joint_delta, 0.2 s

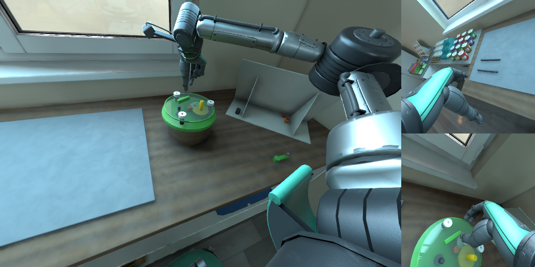R joints 128 57 -109 101 65 -87 87, 593 -319 198, 3 -2 -100, 72 -70 3, 32, tips 15 23 124, 24 70 125, 7 70 126, -10 40 66, -22 39 60. L joints 13 54 38 135 49 -115 38, 389 429 212, 0 0 -100, -86 -51 0, 96, tips 15 12 123, 21 -106 124, 4 -106 125, -13 -107 122, -28 -104 102. Torso joints 181. Base. Head -35 35. Camera 161 -50 448, 54 -47 -70, -56 -82 12

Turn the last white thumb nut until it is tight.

R500539509535498549419499t500500500m500500500r500500500l501500499
